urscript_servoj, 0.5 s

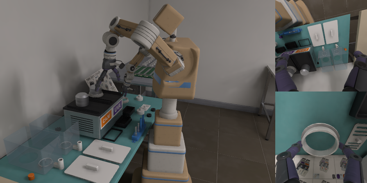R joints 71 54 -122 83 -30 -16 40, 387 -454 54, 26 -6 -96, 23 97 0, 96, tips 0 -59 146, 0 54 147. L joints 145 47 -120 113 -84 34 35, 348 330 472, 7 -4 -100, 42 91 0, 126, tips 0 94 133, 0 -94 134. Torso joints 587. Base. Camera 122 1386 868, 7 -93 -37, -100 -8 3
servoj([1.2310, 0.9500, -2.1211, 1.4422, -0.5176, -0.2831, 0.6986]) # right
rq_move(61) # right
set_thumb([0.000, -0.059, 0.146]) # right
set_index([0.000, 0.054, 0.147]) # right
servoj([2.5266, 0.8164, -2.0880, 1.9805, -1.4645, 0.5977, 0.6185]) # left
rq_move(0) # left
set_thumb([0.000, 0.094, 0.133]) # left
set_index([0.000, -0.094, 0.134]) # left
set_torso([0.587])
set_base([0.000, 0.000, 0.0000])

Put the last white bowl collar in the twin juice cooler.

servoj([1.5146, 0.8863, -2.0848, 1.5668, -0.8044, -0.2138, 0.7111]) # right
rq_move(91) # right
set_thumb([0.000, -0.048, 0.147]) # right
set_index([0.000, 0.039, 0.147]) # right
servoj([2.5284, 0.8163, -2.0876, 1.9799, -1.4660, 0.5993, 0.6176]) # left
set_index([0.000, -0.093, 0.133]) # left
set_base([0.000, 0.000, -0.0001])
